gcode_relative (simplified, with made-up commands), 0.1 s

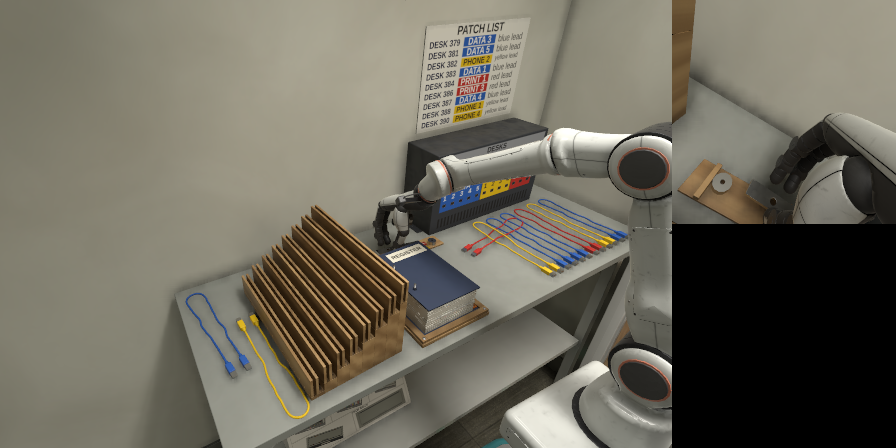R 683 140 46, -1 12 -99, 100 4 -1, 29, tips 22 41 176, 34 91 178, 8 91 178, -14 58 93, -30 56 85. Base. Camera -99 696 705, 76 -37 -53, -45 -89 -1

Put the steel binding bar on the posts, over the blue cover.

G91 G1 X-0.2 Y0.2 Z-3.3
